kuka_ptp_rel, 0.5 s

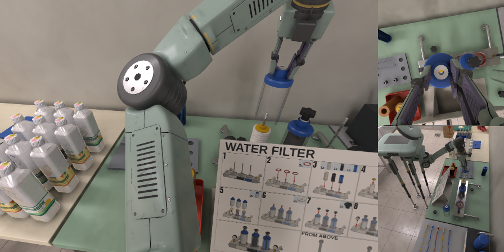R joints -16 118 58 79 83 112 -52, 696 -251 387, 33 -11 -94, -31 -95 0, 32. Torso joints 601. Base. Camera 243 -1 544, 79 -1 -61, -1 -100 0

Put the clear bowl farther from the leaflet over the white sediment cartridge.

PTP_REL {A1 -4.64, A2 -9.34, A3 3.41, A4 15.42, A5 3.51, A6 -6.04, A7 -6.78}
GRIP(23.6)
